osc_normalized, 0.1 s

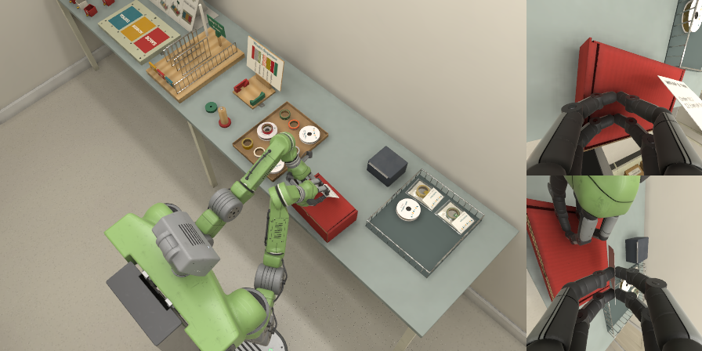R 603 -2 203, 71 -8 -70, 69 -8 72, 0, tips 18 -5 145, 18 6 146, -18 6 147, -18 -5 147. L 620 79 96, 7 -47 -88, 7 -88 47, 0, tips 18 9 145, 18 -4 144, -18 -7 143, -18 6 146. Base. Camera -56 -597 1789, 30 43 -85, 73 -68 -9

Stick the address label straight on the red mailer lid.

[-0.008, 0.004, -0.016, -0.013, -0.105, 0.014, 1.00, 0.000, 0.000, 0.000, 0.000, 0.000, 0.000, 0.000, 0.000, 0.000, 0.000, 0.000, 0.000, 0.000, 0.000, 0.000, 0.000, 0.000, 0.000, 0.99, 0.000, 0.000, 0.000, 0.000, 0.000, 0.000, 0.000, 0.000, 0.000, 0.000, 0.000, 0.000, 0.000, 0.000, 0.000]
